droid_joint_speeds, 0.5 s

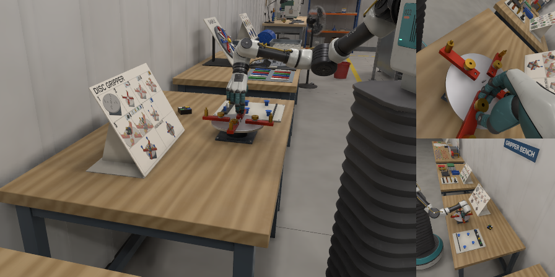R joints 19 48 79 81 -94 -75, 426 -443 910, -1 -1 -100, 31 95 -1, 20, tips 14 27 124, 24 62 125, 7 62 125, -10 40 64, -21 39 58. Torso joints 412. Base. Camera 680 933 1327, -8 -93 -36, -100 9 1

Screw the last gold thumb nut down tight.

[-0.79, 0.33, 0.73, -0.61, 1.19, 1.98, 0.96, 0.002, 0.003, -0.001, -0.001, -0.002, -0.001, -0.001, -0.002, 0.000, 0.000, 0.000, -0.006, 0.001, 0.001, -0.005, 0.000, 0.000, 0.000, 0.000]
